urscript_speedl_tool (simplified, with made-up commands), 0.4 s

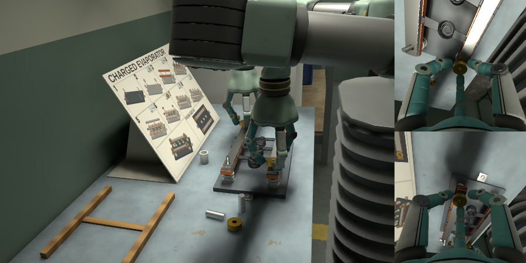R 104 362 893, 0 100 0, 85 0 -52, 35, tips 0 -25 147, 22 13 146, -22 13 147. L 135 360 662, 0 100 0, 81 0 58, 33, tips 0 24 146, 21 -13 146, -21 -12 146. Base. Camera 1289, -3 39 92, 100 8 0

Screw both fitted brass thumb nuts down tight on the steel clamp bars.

right: speedl(in_tool([0.000, -0.001, -0.001, -0.02, 0.00, -2.03]), a=5)
right: rq_move(191)
right: set_thumb([0.000, 0.000, 0.000])
right: set_index([0.000, 0.000, 0.000])
right: set_middle([0.000, 0.000, 0.000])
left: speedl(in_tool([0.000, -0.002, 0.001, 0.01, -0.01, -1.95]), a=5)
left: rq_move(192)
left: set_thumb([0.000, 0.000, 0.000])
left: set_index([0.000, 0.000, 0.000])
left: set_middle([-0.002, -0.002, 0.000])
set_base([0.000, 0.000, 0.000])
